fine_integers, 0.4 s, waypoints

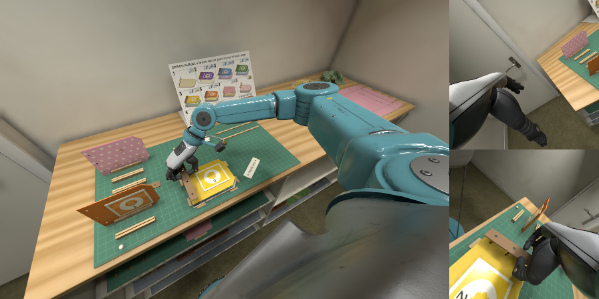R 459 -121 67, -4 1 -100, 14 99 0, 10, tips 18 29 107, 18 63 108, 6 45 62. L 361 417 363, 0 0 -100, -100 0 0, 96, tips 15 12 123, 21 -106 124, 4 -106 125. Base. Head -37 47. Camera 139 -48 522, 54 -41 -73, -60 -80 0
45907,-12082,6650,-2184,-30887,-31,1011,1802,2887,10703,1791,6325,10830,629,4472,6236,36056,41688,36284,22209,-22209,4,9600,1513,1196,12310,2121,-10565,12424,411,-10619,12530,0,0,0,-6441,8213

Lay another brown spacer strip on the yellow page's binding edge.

45875,-12143,5275,-1819,-29327,135,0,1796,3356,10466,1885,5730,10572,629,4474,6226,36070,41689,36276,22209,-22208,2,9600,1513,1196,12310,2121,-10565,12424,411,-10619,12530,12,13,4,-6435,8213
